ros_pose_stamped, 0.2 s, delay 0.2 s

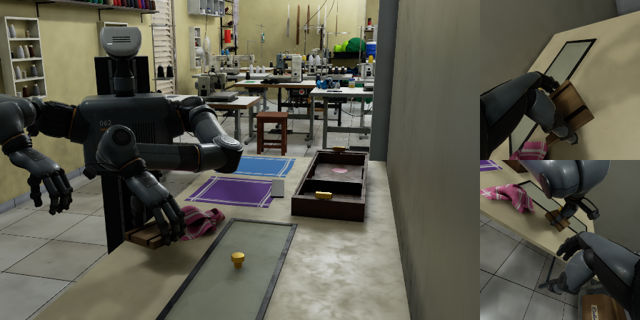R 516 -199 131, 0 -1 -100, 60 80 -1, 56, tips 17 11 123, 27 83 125, 6 83 124, -16 83 121. L 622 28 73, -3 8 -100, -79 -61 -2, 94, tips 17 10 123, 28 -100 124, 6 -101 125, -17 -100 121. Base. Camera 1607 -37 501, -93 26 -26, 27 96 -1
right_pose: {position: {x: 0.5159, y: -0.1995, z: 0.1309}, orientation: {x: 0.317, y: 0.948, z: -0.004, w: 0.001}}
right_gripper: {position: 0.0557}
right_thumb: {thumb_x: 0.0169, thumb_y: 0.0106, thumb_z: 0.1234}
right_index: {index_x: 0.0268, index_y: 0.0826, index_z: 0.1246}
right_middle: {middle_x: 0.0056, middle_y: 0.0829, middle_z: 0.1243}
right_ring: {ring_x: -0.0158, ring_y: 0.0832, ring_z: 0.1214}
left_pose: {position: {x: 0.6217, y: 0.0276, z: 0.0735}, orientation: {x: -0.896, y: 0.442, z: 0.033, w: 0.028}}
left_gripper: {position: 0.0936}
left_thumb: {thumb_x: 0.0171, thumb_y: 0.0099, thumb_z: 0.1229}
left_index: {index_x: 0.0285, index_y: -0.0999, index_z: 0.1242}
left_middle: {middle_x: 0.0056, middle_y: -0.1005, middle_z: 0.1248}
left_ring: {ring_x: -0.0173, ring_y: -0.0999, ring_z: 0.1215}
base: {forward: 0.0000, left: 0.0000, turn_left: 0.000}

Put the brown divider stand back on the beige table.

right_pose: {position: {x: 0.5157, y: -0.1993, z: 0.1310}, orientation: {x: 0.317, y: 0.948, z: -0.004, w: 0.001}}
right_gripper: {position: 0.0561}
right_thumb: {thumb_x: 0.0170, thumb_y: 0.0108, thumb_z: 0.1234}
right_index: {index_x: 0.0270, index_y: 0.0826, index_z: 0.1246}
right_middle: {middle_x: 0.0056, middle_y: 0.0827, middle_z: 0.1243}
right_ring: {ring_x: -0.0159, ring_y: 0.0830, ring_z: 0.1214}
left_pose: {position: {x: 0.6228, y: 0.0248, z: 0.0521}, orientation: {x: -0.928, y: 0.371, z: 0.034, w: 0.025}}
left_gripper: {position: 0.0783}
left_thumb: {thumb_x: 0.0180, thumb_y: -0.0034, thumb_z: 0.1259}
left_index: {index_x: 0.0295, index_y: -0.0889, index_z: 0.1262}
left_middle: {middle_x: 0.0046, middle_y: -0.0987, middle_z: 0.1253}
left_ring: {ring_x: -0.0183, ring_y: -0.0968, ring_z: 0.1223}
